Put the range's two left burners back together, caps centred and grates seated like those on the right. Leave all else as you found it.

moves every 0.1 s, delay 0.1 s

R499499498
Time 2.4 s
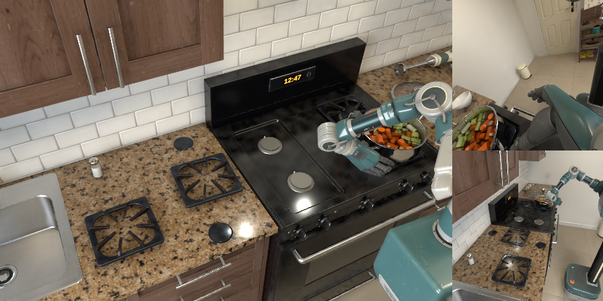C545 R626747497559556558562515423096t515488623i521606624m504606625r487607622l472604602e641671466

Rm500498500
Ri498500500m500481499r500489501l500498501
R500500499i496500500m500456485r500458494l502476507
Ri495500500m502446462r502437467l506446496
Rm502460457r503451448l507440468
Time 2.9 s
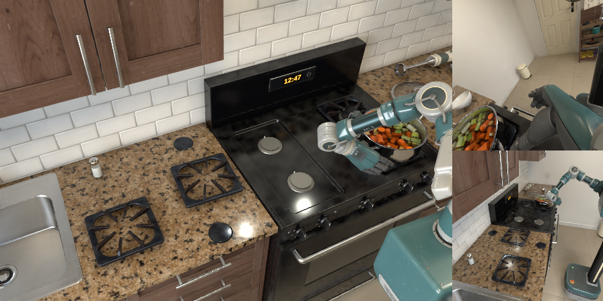C545 R626747497559556558562515423085t515488623i518605624m504571616r487575620l473588608e641671466

Ri498500500m502484470l505463455
Rl501490466
Rm500499494l500500486
Ri500499500m500500496r500501495l500501494
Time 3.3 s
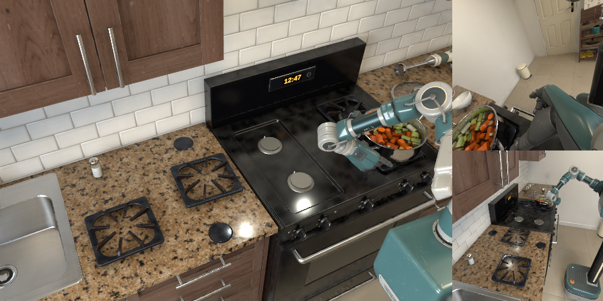C545 R626747497559556558562515423072t515488623i515605624m506544578r490540571l479538564e641671467

R499495498t500506501i500494501m500500497
R499488498t500511501i500489501
R499486498t500512501i500486498r500500499
Rt500511499i500486492
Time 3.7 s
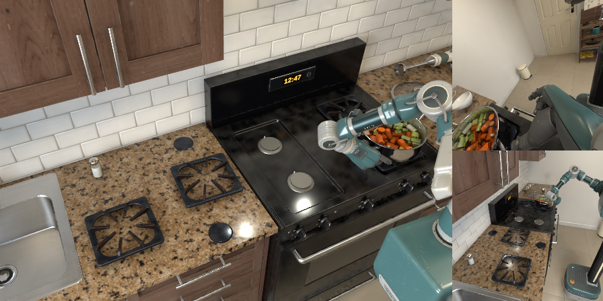C545 R626744497559556558562515423058t515496624i515596625m506544575r490541566l479539560e641670466

Rt500511493i500486484
Rt500513484i500493489
Rt500510484i500497492
Rt500506496i500496497m500500499
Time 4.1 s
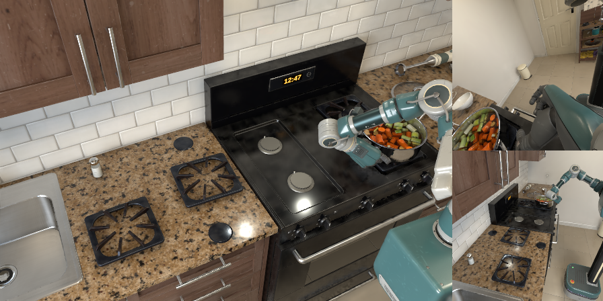C545 R626743497559556558562515423034t516513613i516579611m506544575r490540566l479539560e642669466

Rt500509503i502488495m500500497r500500497l500501498
R499499498t500500498i500501500m500499500r500499500l501500500
R499499497i499504500m500500501r500500501
Ri499506501l500500501
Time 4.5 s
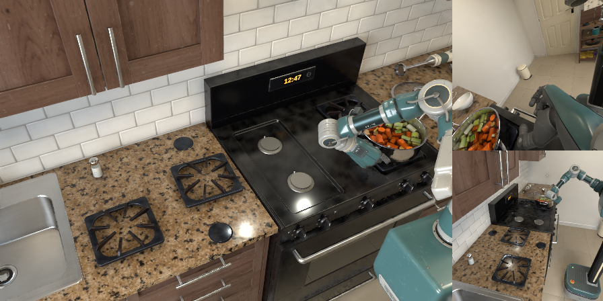C545 R626743496559556558562515423025t516518610i516575608m506543573r490540565l479539559e642669466

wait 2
Ri501499501m500498500r500497500
Ri504493504m500497504r500499506
Ri505493504m499504510r499502509
Ri504498504m499504510r498502510
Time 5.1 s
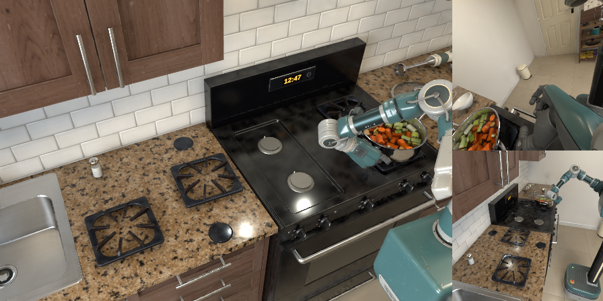C545 R626743496559556558562515423028t516516607i517576610m506542576r490538568l479539560e642669466

Ri502509503m500505510r498503510
Ri501511503m500506510r499505510
Ri500509503m500507510r500506510
Ri500506503m499508509r500507510
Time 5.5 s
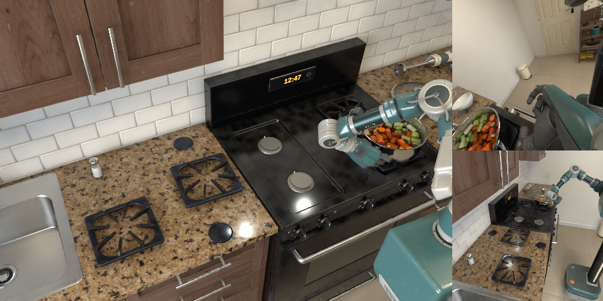C545 R626743496559556558562515423033t516516607i521580615m505548589r488542582l479539560e642669466

Ri500505502m500509509r500508509
Ri500505502m500510508r500509509
Ri500505502m500511508r500509508
Ri500505502m500512507r500510508
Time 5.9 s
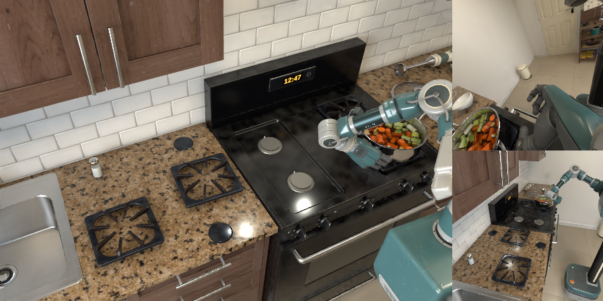C545 R626743496559556558562515423043t516516607i522588618m505559602r488552594l479539560e642669466

Ri500505502m500512506r500511507
Ri500505501m500513505r500512506
Ri500506501m500514505r500513505 B500500502
Ri500506501m500514504r499513504 B500499508
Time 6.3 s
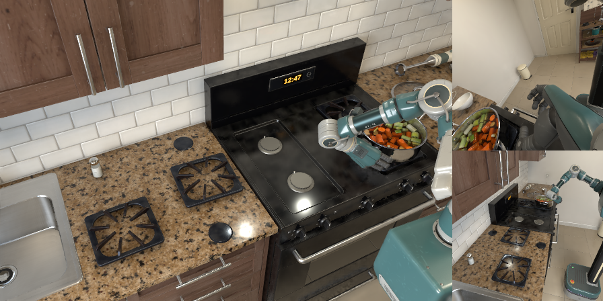C545 R626743496559556558562515423054t516516607i522595621m505575610r488566604l479539560e642669466

Ri500506500m500512503r499512504 B500499517
Ri500506500m499509503r500509503 B500498528
Ri500506500m499506503r500506503 B500497537
Ri500505500m500505503r500505503 B500496546
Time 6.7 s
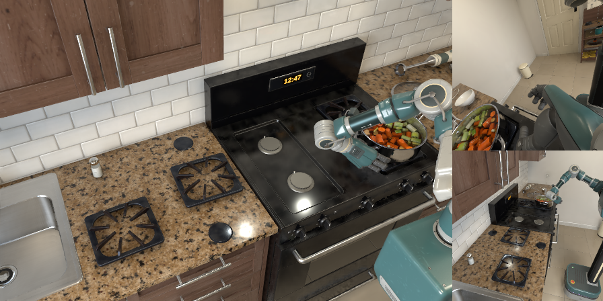C545 R621743496556556561565515426066t516516607i522603621m505591616r488582610l479539560e638669467

Ri500506499m500505503r500504503 B500496554
Ri501506499m500505502r500504503 B499496561
Ri501506499m500506502r500505503 B499495568
Ri501506498m500506502r500505502 B500494574
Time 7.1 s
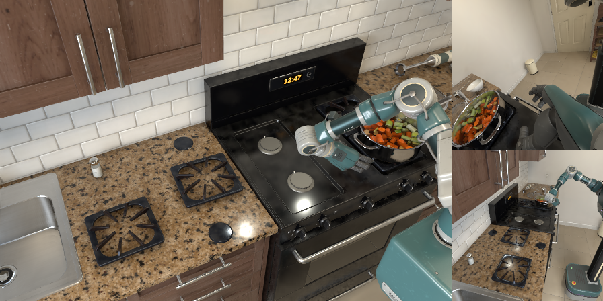C545 R603743495547556568575515436074t516516607i522611620m504598619r488588614l479539560e624669468

Ri500507497m500505502r500505502 B500494579
R500499499i500507497m500505501r500505502 B500494583
Rm500506501r500505502 B500493586
Ri500502499m500506501r500506501 B500493589
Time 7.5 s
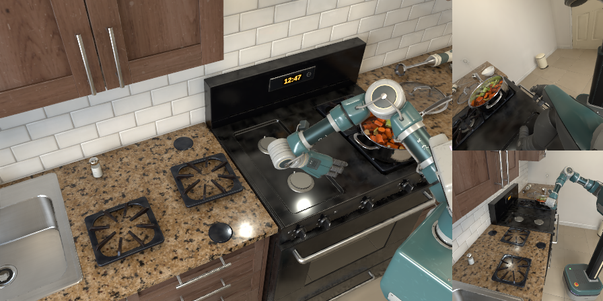C545 R576743489531556577587515453082t516516607i523621617m504605622r488595617l479539560e603669467

Rm500505501r499506501 B500493589
Rm500505501r499506501 B500494589
Rm500506500r500506501 B500493587
Rm500506500r500506500 B500493585
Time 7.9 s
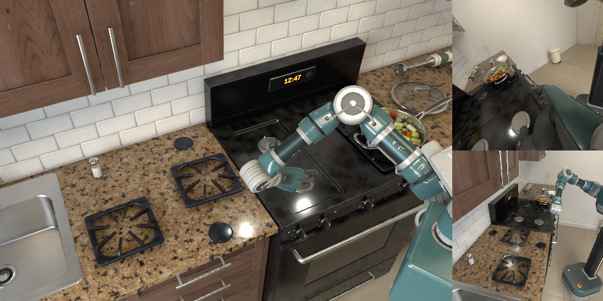C545 R549743474512556582596515476087t516516607i523622616m504613623r487603619l479539560e580669460

Rm500505500r500506500 B499494582
Rr500506499 B500494578
Rm500501500r500506499 B500495572
Rr500506499 B500495566
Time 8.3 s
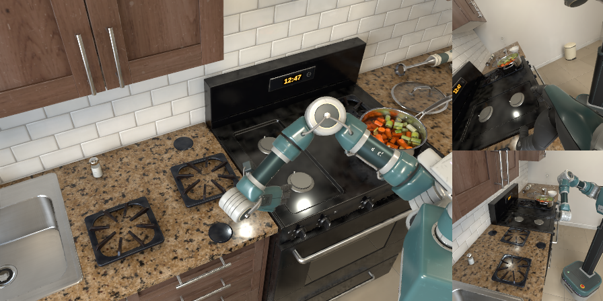C545 R527743455492556583599515499091t516516607i523623616m504620623r487611619l479539560e560669448

Rr499505499 B499496559
B499496551
B500496542
B500497533
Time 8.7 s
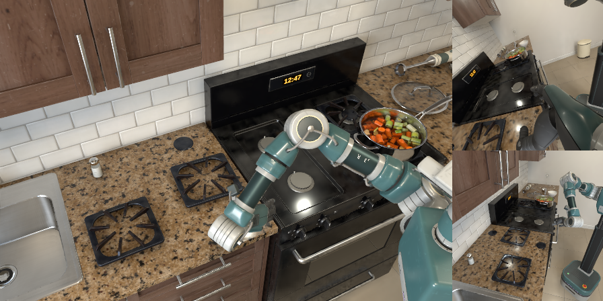C545 R514743438479556580598515515091t516516607i523623616m504620623r486617618l479539560e548669437

B500498525
B500499515
hold
hold
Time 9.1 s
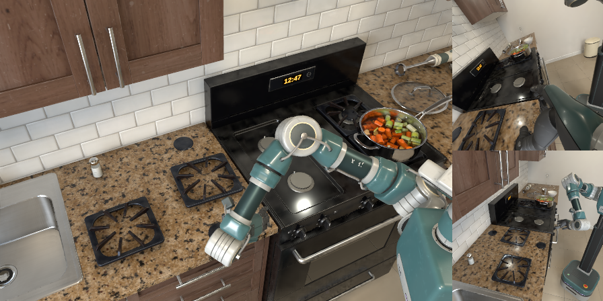C545 R509743430473556578596515523091t516516607i523623616m504620623r486618617l479539560e543669432

hold
hold
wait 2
R501501498499501500500
R500506496495503500500
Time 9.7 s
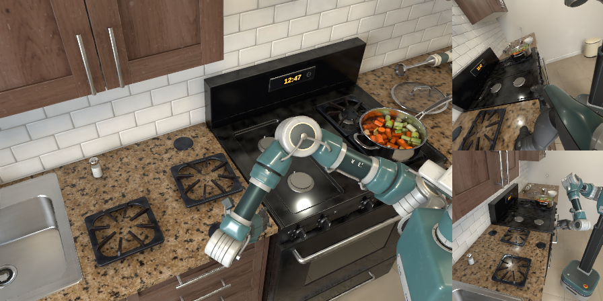C545 R509743430473556578596515523091t516516607i523623616m504620623r486618617l479539560e543669432

R499515494488508501500e498515514
R497523491481513501500e498525524
R496529490474519501500e499534532
R493531491469525501500e503540538
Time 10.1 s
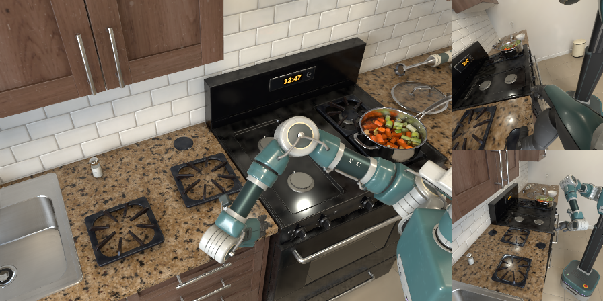C545 R508748428480567571598519511091t516516607i523623616m504620623r486618617l479539560e543674437

R490531496466531502500e507548543
R487529504466536503500e512550544
R485525515466540503500e521549546
R484520528468542503500
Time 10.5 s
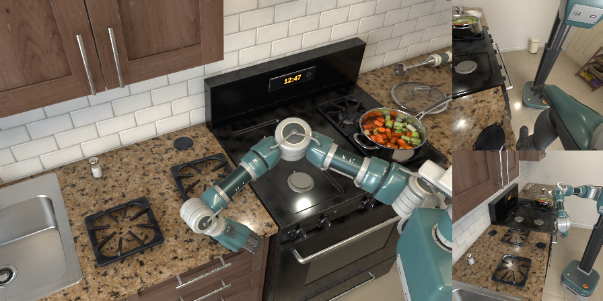C545 R505761425501592539592515463091t516516607i523623616m504620623r486618617l479539560e545691453

R485516540472542503500
R488513547477540503500e532538535
R492510549482536503500e532536530
R497508546487529503500e526526523
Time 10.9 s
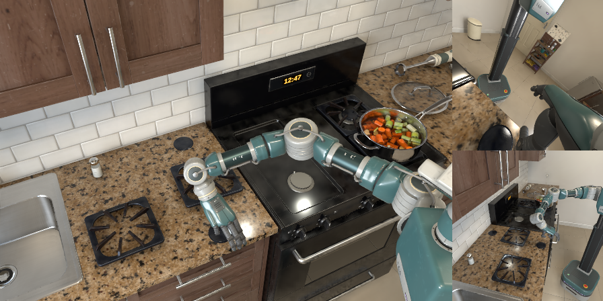C545 R499769438507600497556494417091t516516607i523623616m504620623r486618617l479539560e556706469

R499504535491521503500e517513515
R500502520495512502500e509508507
hold
hold
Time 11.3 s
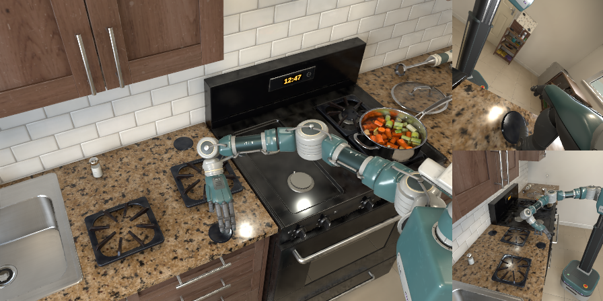C545 R497771453501598481528482406091t516516607i523623616m504620623r486618617l479539560e565713476

R501499498
hold
hold
hold
R502507499
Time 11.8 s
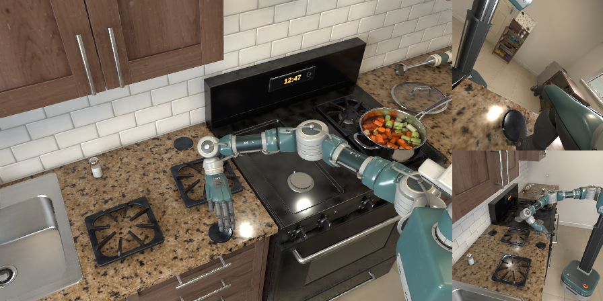C545 R497771454500598481527482406091t516516607i523623616m504620623r486618617l479539560e565713476

R502517499
R502527499
R501531499
R502528499501500500500
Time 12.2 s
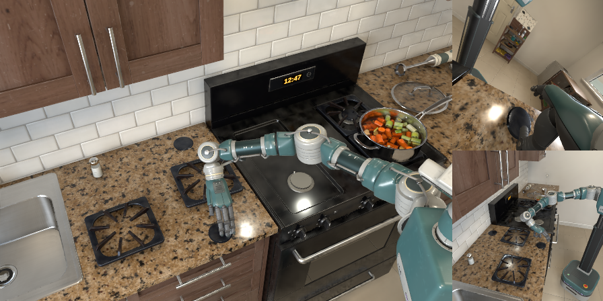C545 R497779454501598481527482406091t516516607i523623616m504620623r486618617l479539560e565716475

R502521498
R502510498
R501503499
R501499499
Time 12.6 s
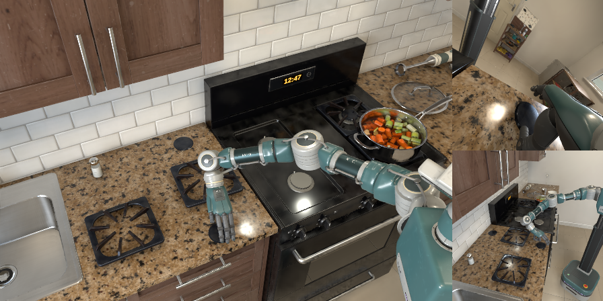C545 R497787454501598482527482405091t516516607i523623616m504620623r486618617l479539560e563720473

hold
hold
R498500504
R495500508
R495500507
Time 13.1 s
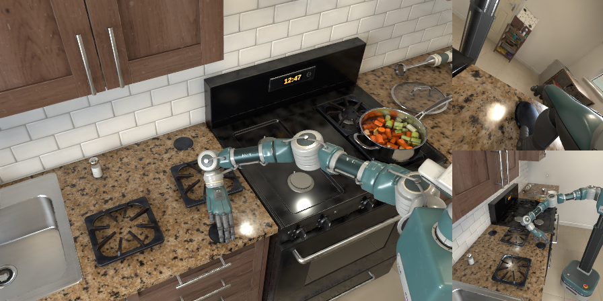C545 R497787454501598482527482405091t516516607i523623616m504620623r486618617l479539560e563720472

hold
hold
hold
R502499499500501500500
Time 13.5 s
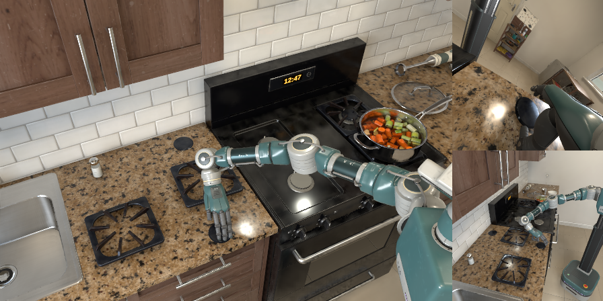C545 R495787456501598482527482405091t516516607i523623616m504620623r486618617l479539560e560721469

hold
R501501498
R501502498
R502503498
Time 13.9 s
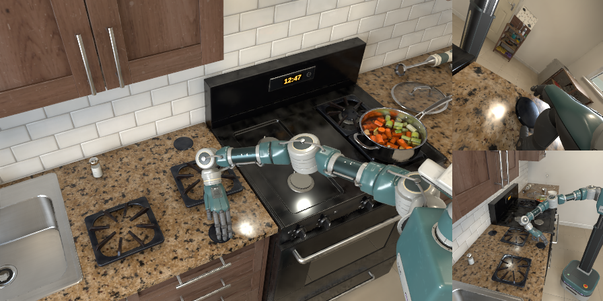C545 R495787457501598482526482405091t516516607i523623616m504620623r486618617l479539560e560721469

R502504499
R502505499
R502505498
R502505498
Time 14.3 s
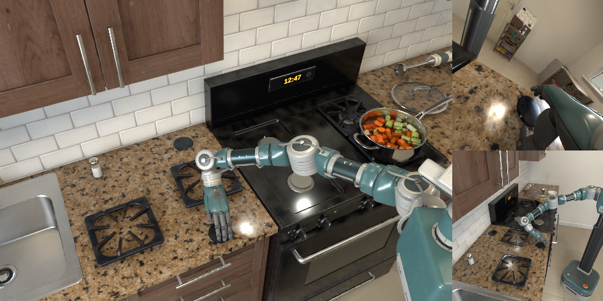C545 R495789457500598481526482405091t516516607i523623616m504620623r486618617l479539560e559722468

R502504498
R502504499
R502504499
hold
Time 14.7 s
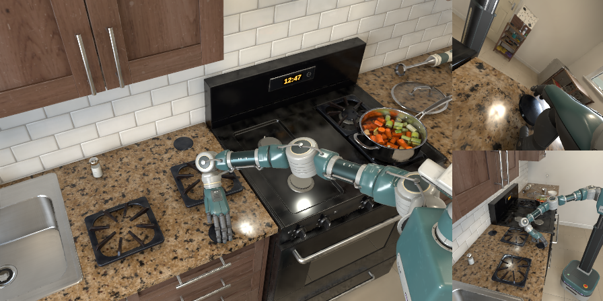C545 R495791457501598481527482405091t516516607i523623616m504620623r486618617l479539560e559723467

R502499498
hold
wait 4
R502499497
R502499489501500500500
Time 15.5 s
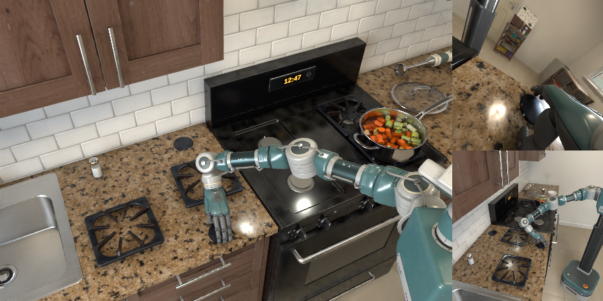C545 R495792457500598482527482405091t516516607i523623616m504620623r486618617l479539560e559723467

R502500479502500500500
R502500472503499501500
R502500470504500501500
R503501471505500501500
